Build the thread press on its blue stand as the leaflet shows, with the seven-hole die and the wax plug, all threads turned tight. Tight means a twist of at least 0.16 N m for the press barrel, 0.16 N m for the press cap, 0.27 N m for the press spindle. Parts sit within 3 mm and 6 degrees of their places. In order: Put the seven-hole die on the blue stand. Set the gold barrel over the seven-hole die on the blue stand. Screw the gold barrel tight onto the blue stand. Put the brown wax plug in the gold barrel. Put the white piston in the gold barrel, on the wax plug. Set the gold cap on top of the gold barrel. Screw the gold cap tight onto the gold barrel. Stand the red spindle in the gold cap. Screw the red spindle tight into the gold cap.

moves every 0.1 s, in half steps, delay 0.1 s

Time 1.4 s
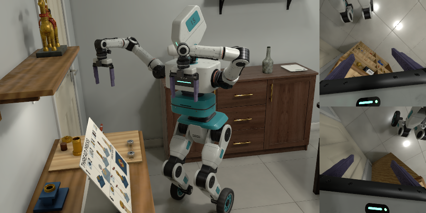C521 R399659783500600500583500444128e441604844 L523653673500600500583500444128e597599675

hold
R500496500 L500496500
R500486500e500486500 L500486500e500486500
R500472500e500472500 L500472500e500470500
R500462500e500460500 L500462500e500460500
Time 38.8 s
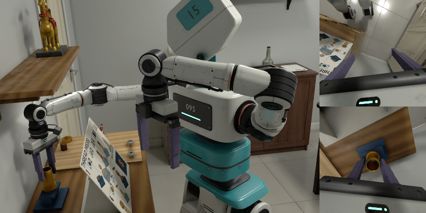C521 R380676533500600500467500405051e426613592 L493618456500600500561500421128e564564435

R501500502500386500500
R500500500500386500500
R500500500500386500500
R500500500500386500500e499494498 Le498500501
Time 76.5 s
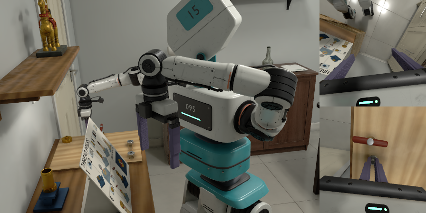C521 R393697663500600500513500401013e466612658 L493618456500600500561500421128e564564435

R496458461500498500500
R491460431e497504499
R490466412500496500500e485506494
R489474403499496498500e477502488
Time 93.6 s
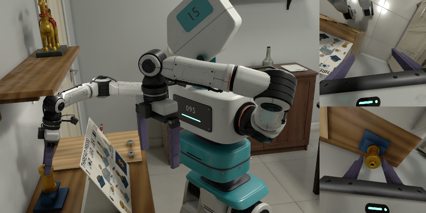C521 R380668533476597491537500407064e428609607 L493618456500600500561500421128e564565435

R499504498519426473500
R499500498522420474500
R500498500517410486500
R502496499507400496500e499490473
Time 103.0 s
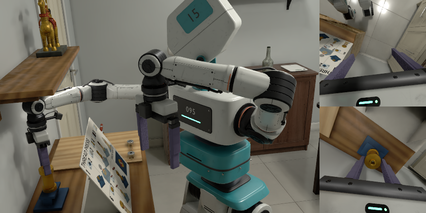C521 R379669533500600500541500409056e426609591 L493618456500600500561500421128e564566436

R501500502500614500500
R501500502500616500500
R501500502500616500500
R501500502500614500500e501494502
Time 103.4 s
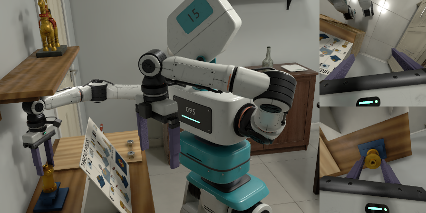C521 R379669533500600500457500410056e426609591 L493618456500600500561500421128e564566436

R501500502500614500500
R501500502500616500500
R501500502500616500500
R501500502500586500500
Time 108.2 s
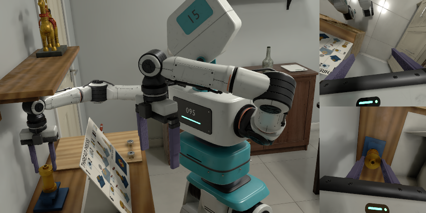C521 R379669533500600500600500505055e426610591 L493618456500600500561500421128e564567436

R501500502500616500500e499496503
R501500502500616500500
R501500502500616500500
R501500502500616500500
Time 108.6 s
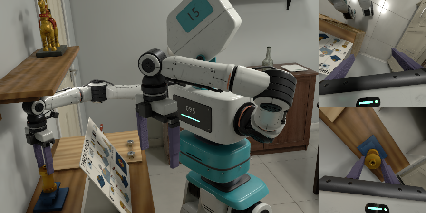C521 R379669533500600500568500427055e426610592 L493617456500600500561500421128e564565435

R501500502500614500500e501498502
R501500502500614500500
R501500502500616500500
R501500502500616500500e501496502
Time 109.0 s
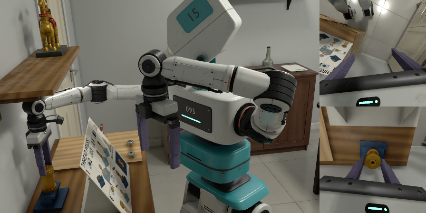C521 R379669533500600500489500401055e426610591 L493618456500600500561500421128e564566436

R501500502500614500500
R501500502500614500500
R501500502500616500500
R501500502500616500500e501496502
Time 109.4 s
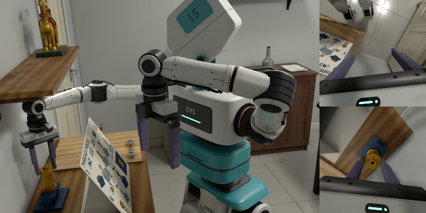C521 R379670533500600500417500444055e426610591 L493618456500600500561500421128e564566436

R501500502500604500500
R501500502500562500500
hold
R501500502500504500500
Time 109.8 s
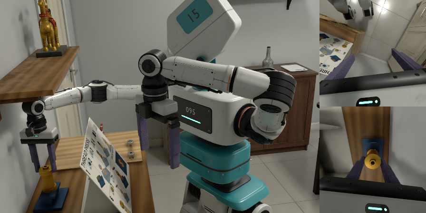C521 R379670533500600500401500511055e426610591 L493618456500600500561500421128e564566436

hold
hold
R501500502500500500510
R501500502500500500509
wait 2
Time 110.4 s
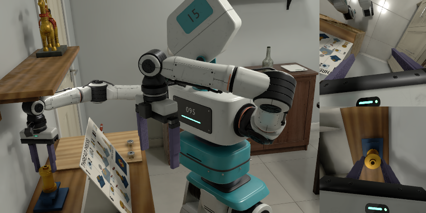C521 R379670533500600500401500512055e426610591 L493618456500600500561500421128e564566436

hold
hold
R499500498500488500500
R499500498500446500500
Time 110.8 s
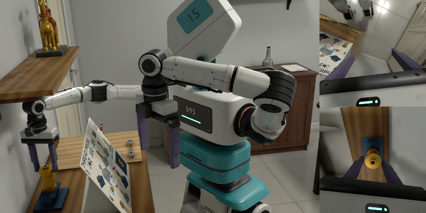C521 R379670533500600500401500513064e426610591 L493618456500600500561500421128e564566436

R500500500500406500500
R500500500500390500500e501494502
R500500500500386500500
R500498500500386500500
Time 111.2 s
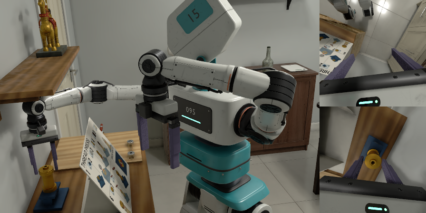C521 R379670533500600500411500455064e426610591 L493618456500600500561500421128e564566436

R500500500500386500500
R500500500500386500500
R500502500500386500500e499494498
R500500500500386500500
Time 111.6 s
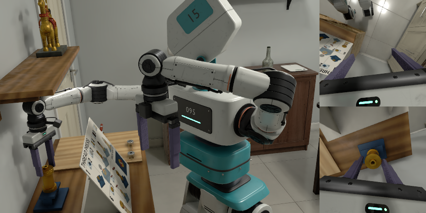C521 R379670533500600500477500403064e426610591 L493618456500600500561500421128e564566436

R500498500500386500500
R500500500502386499500
R500502500500386500500
R500500500500386500500e501496502
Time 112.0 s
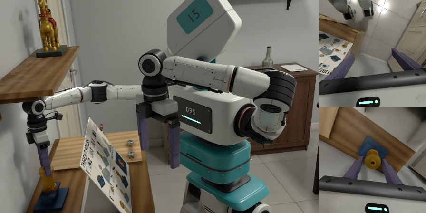C521 R379670533500600500559500419064e426610591 L493618456500600500561500421128e564566436

R500500500500386500500
R500498500501386502500
R500500500501386502500
R498500501500386500500e500496500
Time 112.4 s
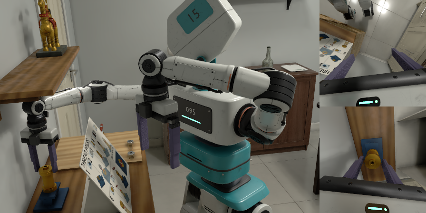C521 R379670533500600500600500493064e426610591 L493618456500600500561500421128e564566436

R500500500500396500500
R500500500500438500500
hold
hold
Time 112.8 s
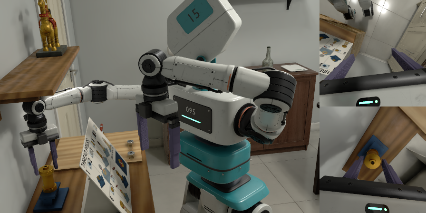C521 R379670533500600500581500559064e426610591 L493618456500600500561500421128e564566436

R500500500500500500460
R500500500500500500460
R500500500500500500460
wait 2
R502500499500500500460
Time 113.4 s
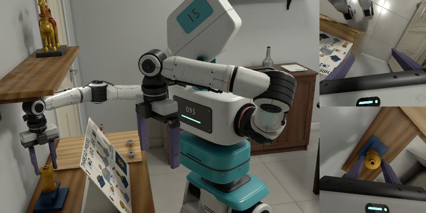C521 R379670533500600500580500560055e426610591 L493618456500600500561500421128e564566436

R502500499500502500490
R502500499500530500490
R502500499500576500490
R502500499500606500500e501498502
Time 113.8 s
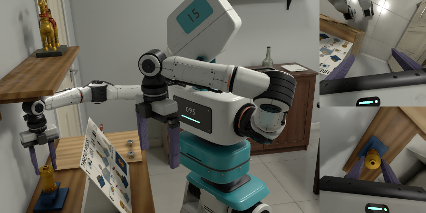C521 R379670533500600500585500552055e426610591 L493618456500600500561500421128e564566436

R502500499500614500500
R500500500500614500500
R500500500500614500500e501500502
R500500500500614500500
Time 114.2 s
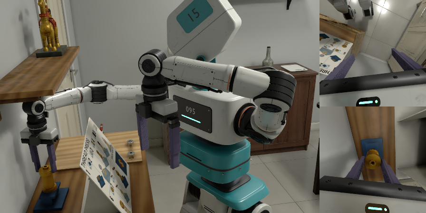C521 R379670533500600500596500472055e426610591 L493618456500600500561500421128e564566436

R500500500500614500500
R500500500500614500500e502498503
R500500500500614500500
R500500500500614500500
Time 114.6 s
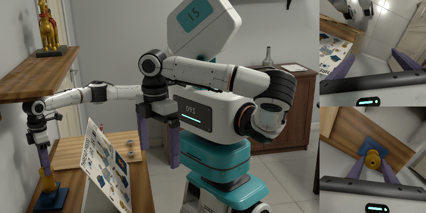C521 R379670533500600500541500409055e426610591 L493618456500600500561500421128e564566435

R500500500500614500500e502498503
R500500500500614500500
R500500500500614500500
R500500500500614500500e502500503
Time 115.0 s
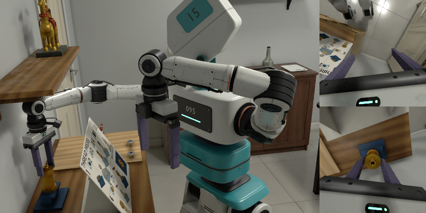C521 R379670533500600500457500410055e426610591 L493618456500600500561500421128e564566435

R501500502500614500500
R501500502500614500500
R501500502500614500500e501496502
R501500502500584500500
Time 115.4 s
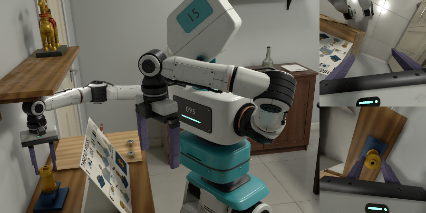C521 R379670533500600500403500474055e426611591 L493618456500600500561500421128e564566436

R501500502500538500500
hold
hold
R501500502500500500510
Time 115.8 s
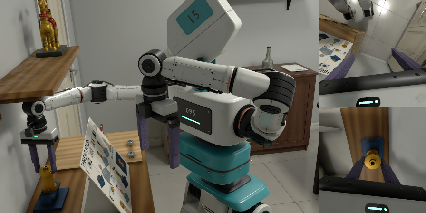C521 R379670533500600500401500512055e426610591 L493618456500600500561500421128e564567436

R501500502500500500509
hold
hold
hold
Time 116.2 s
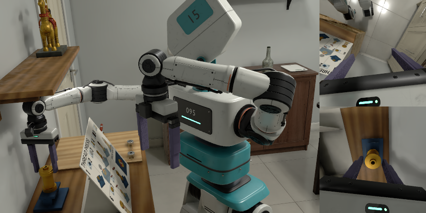C521 R379670533500600500401500513065e426610591 L493618456500600500561500421128e563567436

R500500500500472500500
R500500500500430500500
R500500500500404500500
R500500500500398500500e500496500
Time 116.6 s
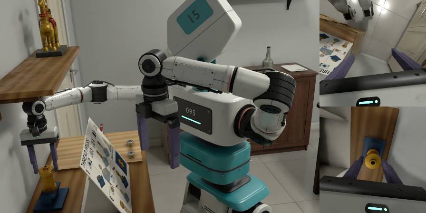C521 R379670533500600500402500478064e426610591 L493618456500600500561500421128e563567436

R500500500501398502500
R500498500500396500500
R500500500500396500500
R499500498500398500500e501496497
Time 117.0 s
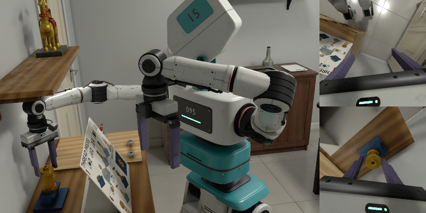C521 R379670533500600500446500416064e426610591 L493618456500600500561500421128e564566436

R500500500500398500500
R500498500500396500500
R500500500500396500500
R500500500500398500500e500498500
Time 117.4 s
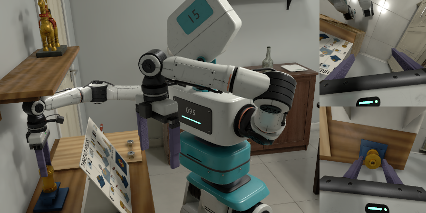C521 R379670533500600500522500402064e426610591 L493618456500600500561500421128e564567436

R500500500501398502500
R500500500501398502500
R500502500500398500500
R500500500500396500500e499494498
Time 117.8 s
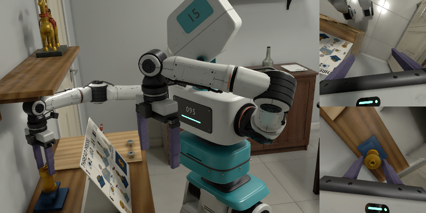C521 R379670533500600500584500446064e426610591 L493618456500600500561500421128e564566436

R500500500500396500500
R500498500500398500500
R500500500500424500500
R500500500500466500500
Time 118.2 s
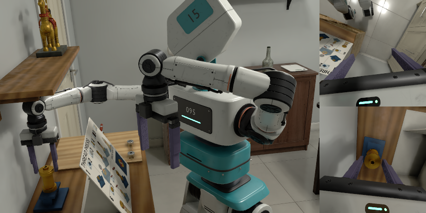C521 R379670533500600500598500518064e426610591 L493618456500600500561500421128e564566436

R500500500
hold
R500500500500500500460
R500500500500500500460
R500500500500500500460
hold
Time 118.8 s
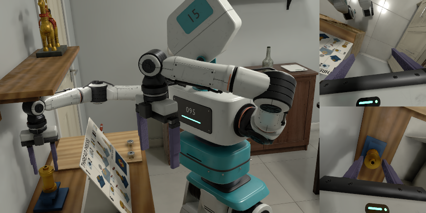C521 R379670533500600500596500526064e426611591 L493618456500600500561500421128e564566436

R500500500500500500460
R503500501500500500490
R503500501500502500490
R502500499500528500490
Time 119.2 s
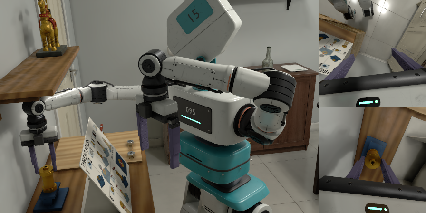C521 R379670533500600500597500526055e426611591 L493618456500600500561500421128e564566436

R500500500500572500500
R500500500500600500500e501496502
R503500501500606500500
R503500501500606500500
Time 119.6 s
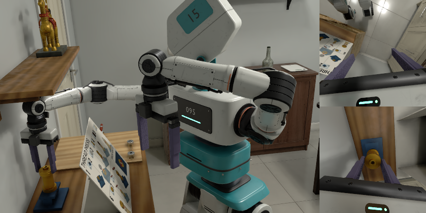C521 R379670533500600500596500471055e426610591 L493618456500600500561500421128e564566436

R503500501500606500500
R502500499500606500500e501498502
R502500499500606500500
R502500499500608500500
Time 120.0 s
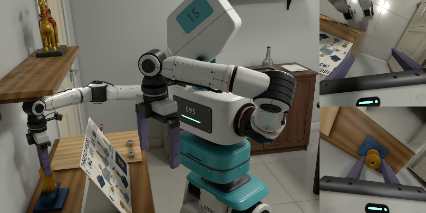C521 R379670533500600500545500411055e426610591 L493617456500600500561500421128e564566436

R503500501500608500500e499494498
R503500501500598500500
R503500501500588500500
R502500499500574500500
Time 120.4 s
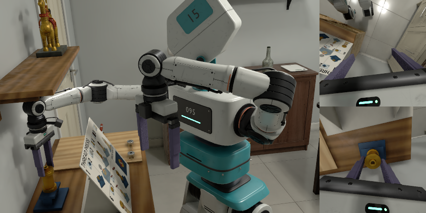C521 R379670533499600500470500404055e426610591 L493618456500600500561500421128e564566436

R502500499500558500500
R502500499500544500500
R502500499500534500500
R499500503499526498500
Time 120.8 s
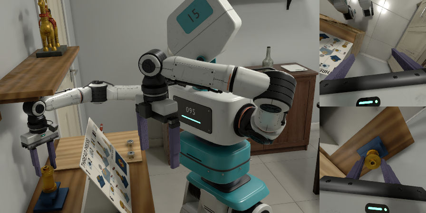C521 R380670533499600500437500422056e426610591 L493618456500600500561500421128e564566436

hold
R499500503500508500500
hold
hold
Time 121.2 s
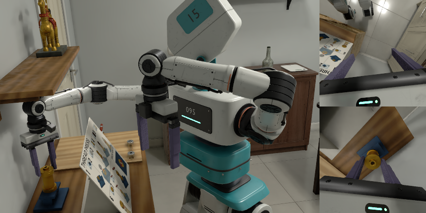C521 R380670533500600500431500428056e426611591 L493618456500600500561500421128e564566436

R499500503500504500540
R499500503500504500540
R499500503500504500540
R499500503501504502540
R499500503501502502540
R499500498500500500528
hold
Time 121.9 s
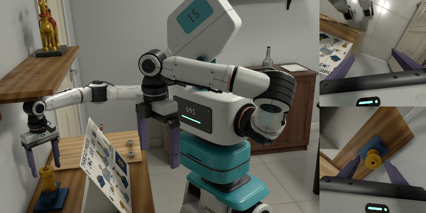C521 R379670533499600500430500428095e426611592 L493618456500600500561500421128e564566436

hold
hold
R500486500
R500464500
